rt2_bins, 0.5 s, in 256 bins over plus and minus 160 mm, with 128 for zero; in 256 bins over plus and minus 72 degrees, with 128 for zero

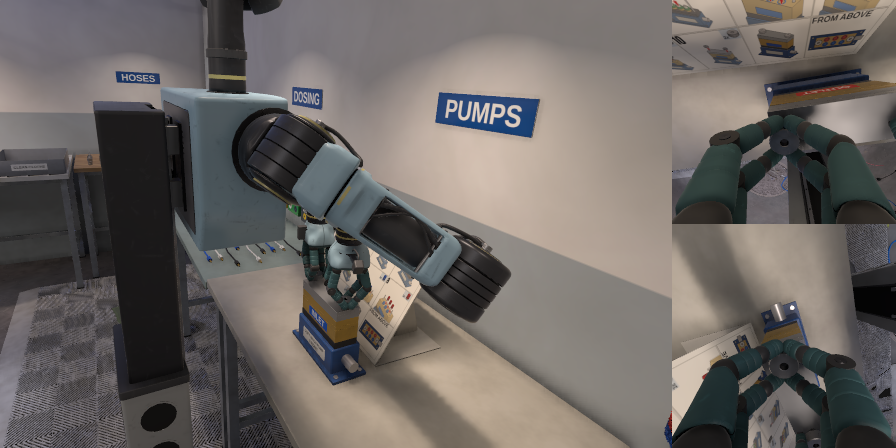R 271 -71 977, 0 0 -100, -95 32 0, 0, tips 19 -8 129, 19 6 130, -19 8 130, -19 -7 129. L 271 65 977, 0 0 -100, -17 -99 0, 0, tips 19 7 129, 19 -8 130, -19 -8 130, -19 10 130. Base. Camera -144 -723 1410, 48 82 -32, 87 -49 5

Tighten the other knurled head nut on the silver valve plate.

0 128 128 128 127 128 76 204 128 114 132 128 149 134 128 148 133 128 108 134 128 128 128 128 128 77 203 128 143 132 128 110 133 128 111 133 128 145 133 128 128 128
